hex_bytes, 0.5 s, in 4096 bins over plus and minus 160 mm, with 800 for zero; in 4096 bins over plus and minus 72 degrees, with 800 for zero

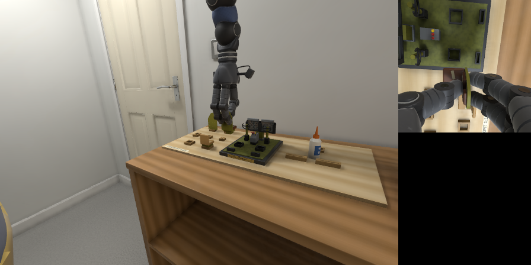R 85 147 607, -4 100 -3, -61 -5 -79, 3, tips 0 -12 176, 15 13 178, -15 14 178. Base. Camera 277, -2 30 95, 100 7 0

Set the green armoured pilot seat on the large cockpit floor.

9677A6913800800800FFF800800800800800800800800800800800800
